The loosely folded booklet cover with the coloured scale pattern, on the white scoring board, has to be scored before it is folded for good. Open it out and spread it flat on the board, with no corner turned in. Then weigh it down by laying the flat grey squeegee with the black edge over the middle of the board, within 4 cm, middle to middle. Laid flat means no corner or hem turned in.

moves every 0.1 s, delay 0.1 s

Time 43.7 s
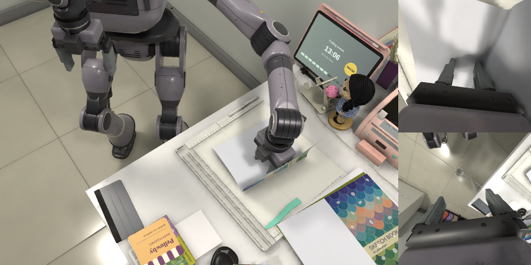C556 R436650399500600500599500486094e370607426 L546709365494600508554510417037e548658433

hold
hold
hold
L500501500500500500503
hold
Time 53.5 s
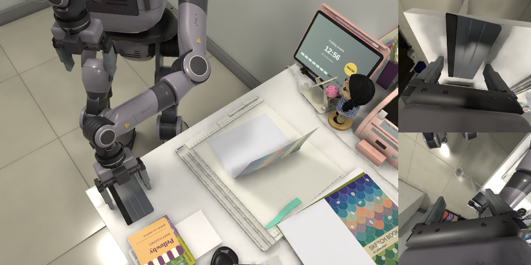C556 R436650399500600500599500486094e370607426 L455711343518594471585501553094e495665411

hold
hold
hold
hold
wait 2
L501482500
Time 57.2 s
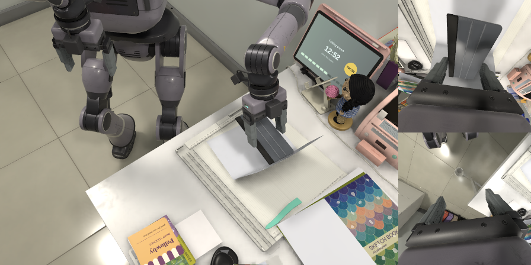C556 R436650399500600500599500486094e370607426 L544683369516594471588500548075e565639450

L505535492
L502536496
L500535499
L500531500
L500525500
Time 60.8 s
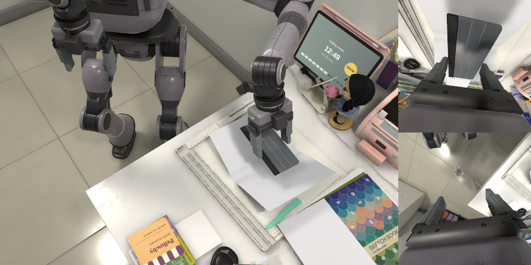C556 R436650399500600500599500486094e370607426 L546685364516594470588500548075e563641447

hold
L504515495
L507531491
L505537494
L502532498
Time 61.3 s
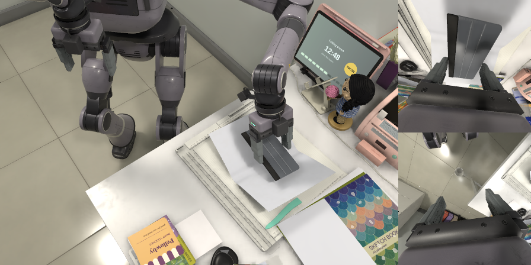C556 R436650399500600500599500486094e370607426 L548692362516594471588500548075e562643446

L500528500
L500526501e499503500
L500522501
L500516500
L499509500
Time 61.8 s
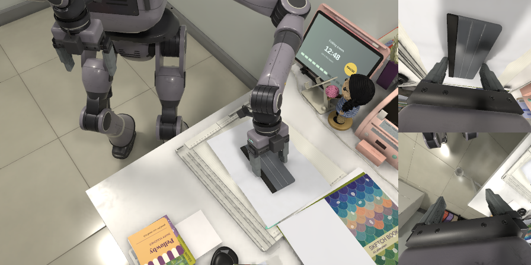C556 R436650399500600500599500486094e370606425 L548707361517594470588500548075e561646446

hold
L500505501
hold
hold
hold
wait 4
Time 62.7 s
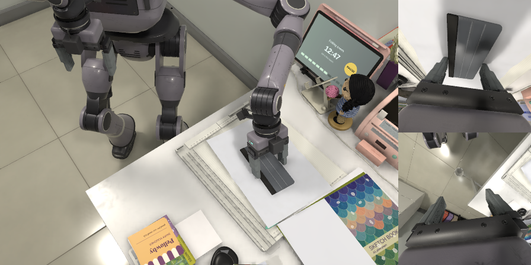C556 R436650399500600500599500486094e370607425 L548708361516594469588501548075e561647446

hold
hold
hold
hold
hold
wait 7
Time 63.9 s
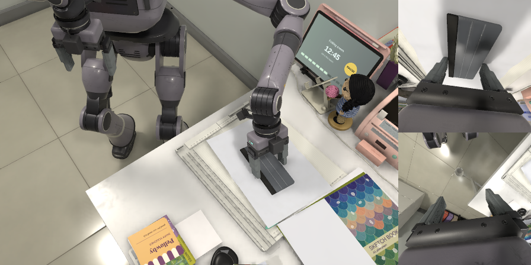C556 R436650399500600500599500486094e370607425 L548708361516594469588501548075e561647446

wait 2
L500504501
L500500501
L500497501501501500519
L499496500
L500498500500500500500
L500500500
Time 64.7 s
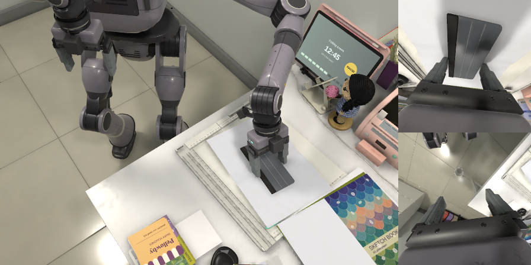C556 R436650399500600500599500486094e370607425 L548707362516594470588500548075e561646446

hold
hold
L500497500
L500482500
L500466500
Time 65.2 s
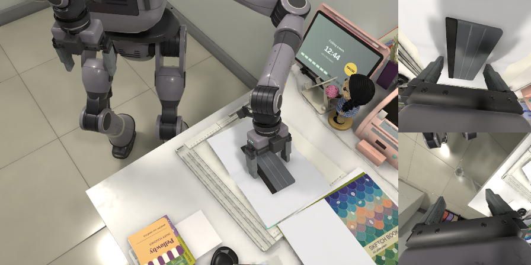C556 R436650399500600500599500486094e370607425 L548706362516594470588500548094e561646446

L498459502
L495461505
L488462513
L482464522
L477467527
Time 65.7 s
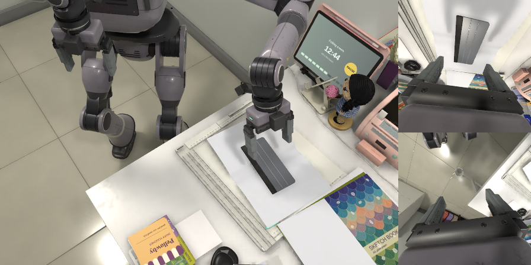C556 R436650399500600500599500486094e370607425 L544685366516594470588500548094e563641448

L475470529
L475471530
L476473528
L485483518
hold
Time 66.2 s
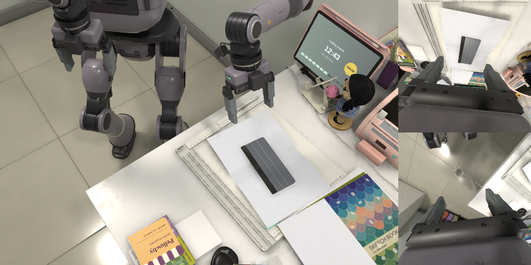C556 R436650399500600500599500486094e370607425 L532669381516594469588500547094e566635453

hold
hold
L499500500
hold
hold
hold
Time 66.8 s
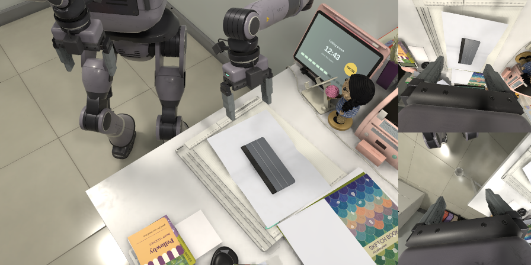C556 R436650399500600500599500486094e370607425 L531668382516594470588500548094e566635453

hold
hold
hold
hold
hold
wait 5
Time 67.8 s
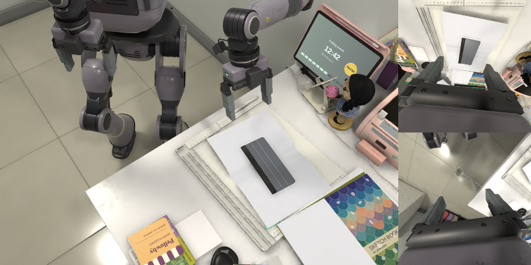C556 R436650399500600500599500486094e370607425 L531668382516594470588500548094e566635453

done
